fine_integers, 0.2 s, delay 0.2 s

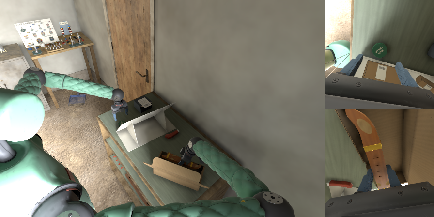R 695 -193 120, -10 29 -95, -94 -33 0, 35. L 691 384 115, 0 0 -100, 98 -19 0, 86. Base. Camera 118 -488 1135, 57 46 -68, 66 -75 4
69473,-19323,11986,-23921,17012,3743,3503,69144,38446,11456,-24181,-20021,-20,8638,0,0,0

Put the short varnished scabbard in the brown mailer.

69396,-19296,10854,-23912,17014,3737,2503,69097,38442,11554,-24188,-20025,-29,8638,0,-2,2
